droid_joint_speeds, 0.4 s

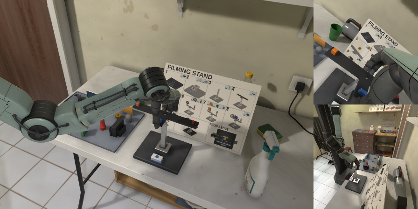R joints 51 36 79 30 -92 -49, 573 -431 219, 0 1 -100, 100 9 0, 72, tips 19 11 149, 30 102 150, 8 102 150, -13 51 67. Torso joints 673. Camera -86 -783 862, 68 39 -62, 51 -86 2

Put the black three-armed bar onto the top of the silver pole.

[0.00, -0.01, -0.05, 0.00, 0.04, -0.03, 0.50, 0.000, 0.000, 0.000, 0.000, 0.000, 0.000, 0.000, 0.000, 0.000, 0.000, 0.000, 0.000, 0.000]
